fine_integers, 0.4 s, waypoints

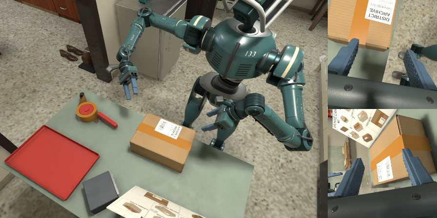R 443 -334 215, 63 67 -40, 9 -57 -82, 60. L 413 31 248, 8 -56 -82, -99 -13 -1, 70. Base. Camera 910 78 893, -55 -28 -79, -51 86 6
44326,-33362,21550,-20443,2924,-7780,5973,41302,3093,24794,20125,-17636,6390,7014,0,0,0

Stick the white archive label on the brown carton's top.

done
